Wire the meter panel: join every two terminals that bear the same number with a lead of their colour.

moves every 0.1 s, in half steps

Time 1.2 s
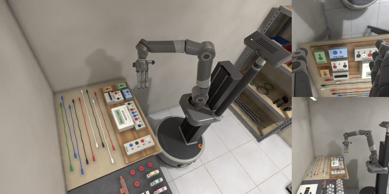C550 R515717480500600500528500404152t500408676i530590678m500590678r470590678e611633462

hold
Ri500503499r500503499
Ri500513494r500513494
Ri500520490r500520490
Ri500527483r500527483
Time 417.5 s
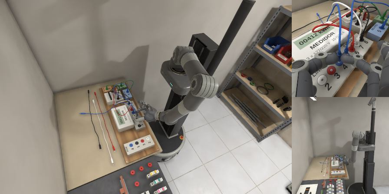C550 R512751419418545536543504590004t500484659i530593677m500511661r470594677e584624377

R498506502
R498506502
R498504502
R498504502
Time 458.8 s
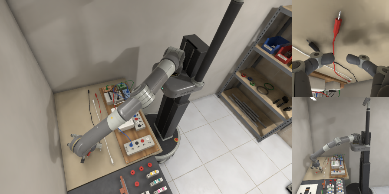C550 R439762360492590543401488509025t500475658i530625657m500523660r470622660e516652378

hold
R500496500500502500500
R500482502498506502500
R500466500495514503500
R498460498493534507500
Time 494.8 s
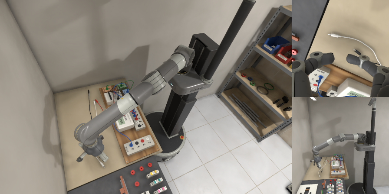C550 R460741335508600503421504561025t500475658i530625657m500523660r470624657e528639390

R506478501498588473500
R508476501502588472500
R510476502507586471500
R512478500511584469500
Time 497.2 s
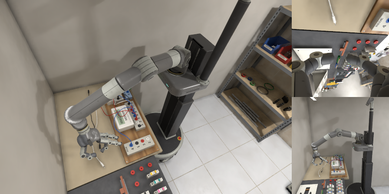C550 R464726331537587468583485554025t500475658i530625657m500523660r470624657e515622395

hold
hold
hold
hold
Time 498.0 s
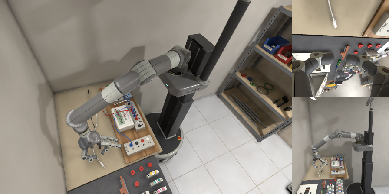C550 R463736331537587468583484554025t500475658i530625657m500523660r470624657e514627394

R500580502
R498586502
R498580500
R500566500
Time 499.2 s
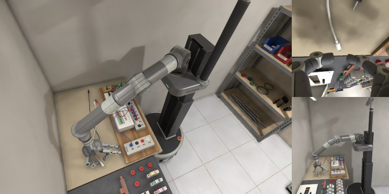C550 R463761331537587468583484553025t500475658i530625657m500523660r470624657e510647394

R500528498
R500534498
R500530500
R500524500
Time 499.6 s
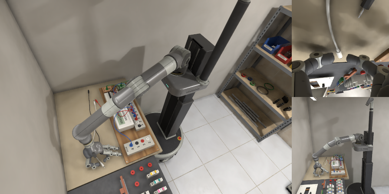C550 R463767330537587468583484554025t500475658i530625657m500523660r470624657e509653395

R500516500
R500510500
hold
hold
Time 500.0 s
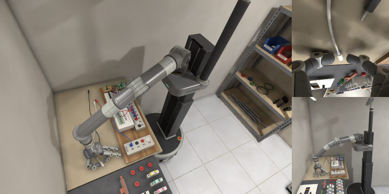C550 R463769330537587468583485554025t500476657i530625657m500523660r470624657e509655395

R500502502502500500500t500503501m500496501
Rt500504501
Rm500495500
Rt500503501m500494500
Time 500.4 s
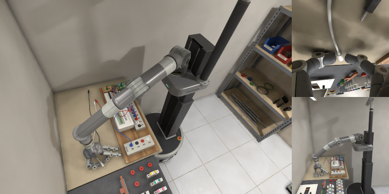C550 R463769330537588468583485553016t500479658i530625657m500519660r470624657e509655395

R502502500t500503500
Rt500503500m500495500
Rt500503500m500495500
Rt500503500m500495499
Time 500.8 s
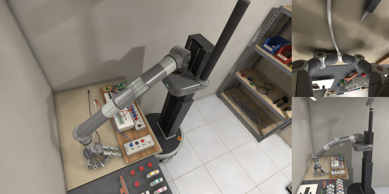C550 R463769330537588468583484553007t500482658i530625657m500513660r470624657e509655395

Rt500504501m500495500
Rt500500499i500500501m500498499
Rt500501498i500496503m500495496r500497503
Ri500493506m500494496r500494505
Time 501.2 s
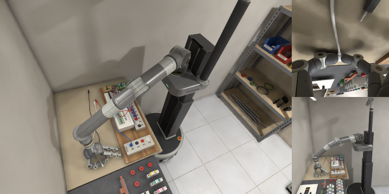C550 R463769330537588469583484553005t500483657i530624658m500511660r470624658e509655395

Rt500504499i500493506m500493497r500494505
Ri500493506m500493497r500493505
Rt500505498i500492506r500492506
Ri500492506m500491496r500492506
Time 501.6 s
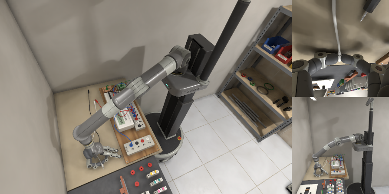C550 R463769330537588469583484553004t500483658i530613666m500511660r470614666e509655395

R500500500t500506497i500492505m500490495r500492505
R500496500i500492505r500492505
R500490500i500492505r500492505
R500486500i500492505r500492505
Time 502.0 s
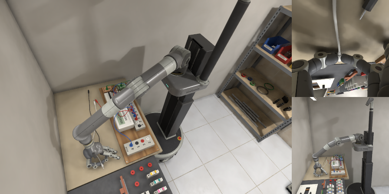C550 R463768330537588468583484553004t500483658i530604672m500511660r470604672e509654395

R500482500t500504498i500494503m500494497
R500480500
R500478500i500498501
Ri500497501
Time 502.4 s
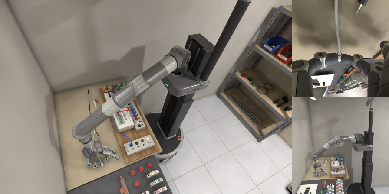C550 R463764330537588468583484553004t500483658i530599675m500511660r470599675e510650394

R500496500
hold
Ri500498501
R500496502t500505497i500499500m500492496r500500499
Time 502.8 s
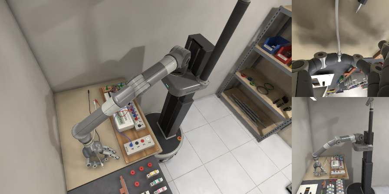C550 R463764330537588469583484553004t500483658i530595676m500511660r470599675e510650394

R502478502t500508496i500501499m500488494r500501499
R502454502t500508495i500501500m500487492r500499500
R505430505t500509495r500496501
R508416511498500502500i500499501m500486492
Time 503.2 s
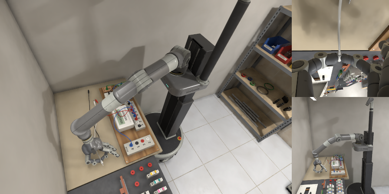C550 R464752331536587468583485553004t500483658i530596676m500511661r470596675e512641393

R512416516493504507500t500510494m500485491
R515424523490508513500t500510495i500498500m500486492r500499501
R520428526487508516500
R524432530488508522500t500509495
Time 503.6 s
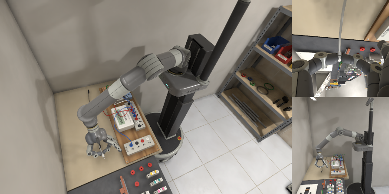C550 R467735336524587458587500549004t500484658i530594676m500511661r470595676e521616393

R527436535490510525500
R534440542492510527500t500511494m500483490
R537442548497510534500t500510494i500500501m500484490r500499500
R542448553502512539500t500511493m500483489
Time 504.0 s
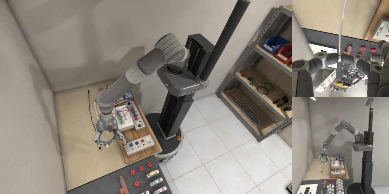C550 R474721345499588452588524541004t500484658i530595676m500511661r470594677e539593397

R547454558507510542500t500513492m500480487e616422523
R549462561513508543500t500515490m500477484r500501500e616436525
R544472554518506537500t500516489i500500499m500475482e597450528
R537482548521504532500t500518488m500472480e584468520
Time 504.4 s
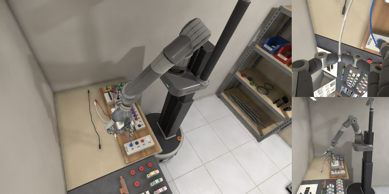C550 R484713358470587461580545540004t500484658i530594677m500511661r470595676e562578403

R534486542524504530500
R536490542527502531500i500501500
R539492545529502531500
R541494549533500532500
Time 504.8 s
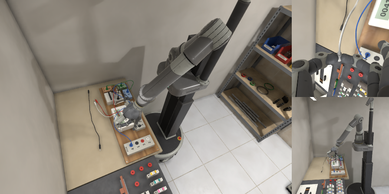C550 R490711368452585477570553548004t500484659i530595676m500511661r470595676e583576404

R544498556541498533500
R547504560547498534500
R549512561551496533500e542518491
R551520561554496529500e547538471
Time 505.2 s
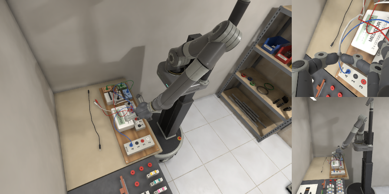C550 R502712384431572506554546570004t500484659i530595676m500511661r470595677e595578406

R549532559557494525500e545554459
R547542558556494519500e541570448
R543556558554496515500
R540568553551496512500
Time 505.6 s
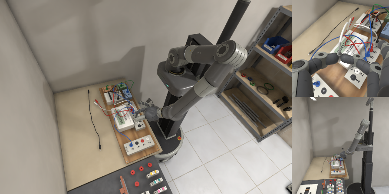C550 R512721398421554529546520587004t500484659i530595676m500511661r470595677e605592395

R533584544545496509500t500517489i500499500m500474482r500499500
R527592535536496504500t500517488m500474481
R518590525520498501500m500474482
R510580516508500499500m500474481
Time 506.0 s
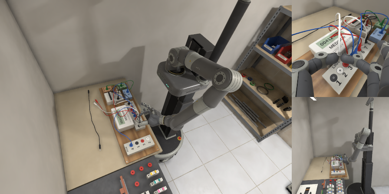C550 R517740405418543538543502590004t500484659i530594676m500511661r470593677e610616383

R505562507t500518487m500473480r500501500e507562483
R502544500i500501500e506542491
R502522500e497518493
R500506502t500517488m500474482r500499500
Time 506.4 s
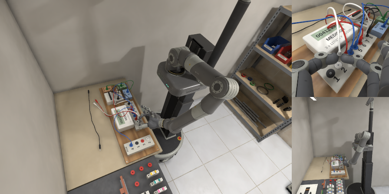C550 R518748406418543539543501590004t500484659i530595676m500511661r470595677e610627380

Rt500514491i500497501m500479486r500497501
Rt500510493i500495502m500484490r500495502
R500500498t500509494i500497501m500486492r500498501
R503506494i500501500r500501500
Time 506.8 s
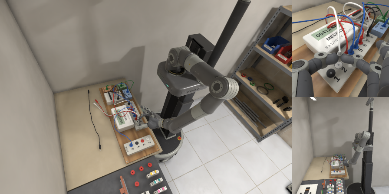C550 R518748406418543539543501590004t500484659i530591678m500511661r470591678e610627380

R507510493i500502499
R505510497
R502508500i500501499r500501499
R500506500
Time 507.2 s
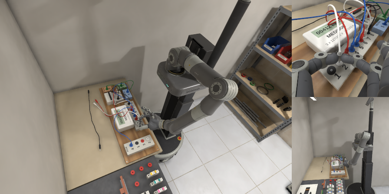C550 R518751405418543539543501590004t500484659i530593677m500511661r470593677e610628379

R498506500
R498506502
R498504502
R498504500
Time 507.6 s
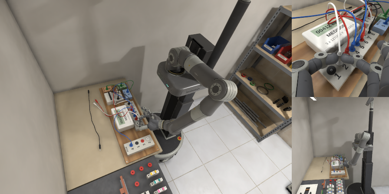C550 R518752405419543539543501590004t500484659i530593676m500511661r470594677e610630379

hold
R500502502
R500502502
hold
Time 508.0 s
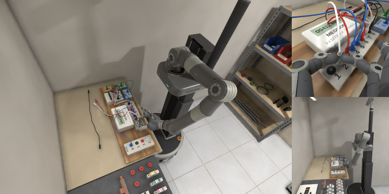C550 R518752405419543539543501590004t500484659i530593676m500511661r470594677e610630379

R500502500
hold
Rt500510494i500501500m500485491r500501500
Rt500509494m500486492
hold
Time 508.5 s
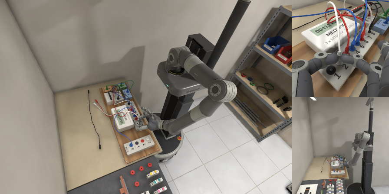C550 R518753405419543539543501590004t500484659i530595676m500511661r470595676e610630379

R500502498
R500504498
hold
R500502500t500511493m500483489
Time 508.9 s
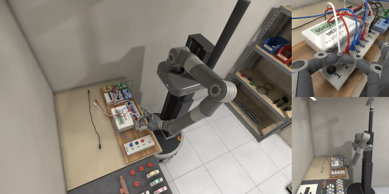C550 R518753405419543539543501590004t500484658i530595676m500511662r470595676e610631379

R500504500t500512492m500481487
Rt500514490m500478485
R500504500t500516489m500476483
R500506500t500517488m500474481
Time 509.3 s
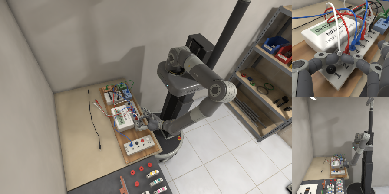C550 R518753405418543539543501590004t500484658i530595676m500511661r470595676e610631378

Rt500518488m500472480
R500506500
R498506500
hold
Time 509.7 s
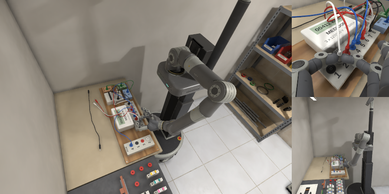C550 R518754405418543539543501590004t500484658i530595676m500511661r470595676e610632378

hold
R500500500t500514491m500478485
R500498500t500505497m500492496
R496494501500498500500t500499500m500501500
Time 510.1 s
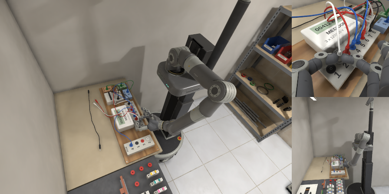C550 R518754405419543538543501590004t500484659i530595676m500511662r470595676e610632378

R491486505502498500500t500498500m500502500
R491484505t500496500m500504500
R491486505502500502500t500495500m500505500
Rt500495500i500514492m500507499r500515492
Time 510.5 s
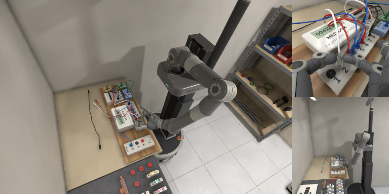C550 R516751406418542538543500591010t500481658i530595676m500514662r470595676e610630379

Rt500498500i500517491r500517491
Ri500517490m500503499r500520487
Ri500514490r500515489
Rt500506500i500514489m500495500r500513489
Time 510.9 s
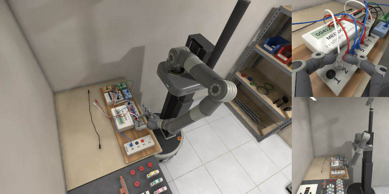C550 R516751406418542539542500591017t500479658i530616663m500519660r470618662e610630379

hold
Rm500495500
Rt500504499m500494499r500502499
Rt500504500m500494500
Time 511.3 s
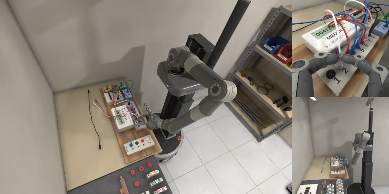C550 R516751406418542539542500591004t500484658i530624657m500512660r470625656e610630379

Rm500495500
Rt500500498m500498498
Rt500503497i500496504m500493495r500497503
Rt500506495i500493506m500489492r500493506
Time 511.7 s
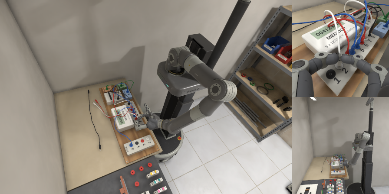C550 R516751406418542539542500591003t500484658i530623659m500511660r470623658e610630379

R500498500i500493506m500488493r500492507
Rt500508496i500492506m500487493r500492506
Ri500492506r500492506
Rt500509495i500492506r500492506
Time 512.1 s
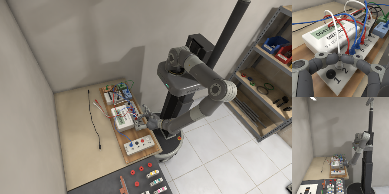C550 R516751406418542538542500591003t500484659i530613667m500511661r470613666e610630379

Ri500492505m500487492r500492505
R500500502i500492505r500494504
R500506502i500492505
R500512500i500492504r500495503
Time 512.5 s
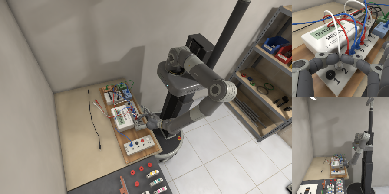C550 R516751406418542539543500590002t500485658i530604672m500510660r470607671e610631379

R500516498i500495503r500496502
R503520496
R505524497i500497501r500498501
R502524498i500499500r500497502
